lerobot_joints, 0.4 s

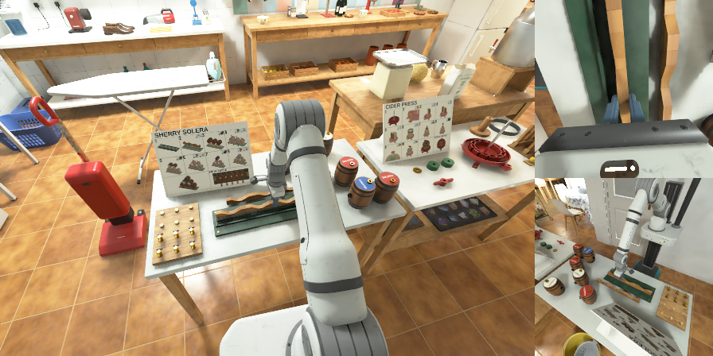R joints 2 57 93 3 31 81, 633 -17 52, -1 2 -100, 100 7 0, 17. Torso joints 600. Base. Head -11 45. Camera 3 135 853, 69 -13 -71, -19 -98 0
{"j1.pos": 2.2, "j2.pos": 57.0, "j3.pos": 92.8, "j4.pos": 2.8, "j5.pos": 30.6, "j6.pos": 81.4, "grip.pos": 16, "t1.pos": 599.8, "forward.pos": 0.0, "left.pos": 0.0, "turn_left.pos": 0.0, "pan.pos": -10.9, "tilt.pos": 45.4}

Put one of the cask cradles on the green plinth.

{"j1.pos": 1.9, "j2.pos": 58.2, "j3.pos": 92.6, "j4.pos": 1.4, "j5.pos": 29.1, "j6.pos": 82.5, "grip.pos": 0, "t1.pos": 599.6, "forward.pos": 0.0, "left.pos": 0.0, "turn_left.pos": 0.0, "pan.pos": -10.9, "tilt.pos": 45.4}
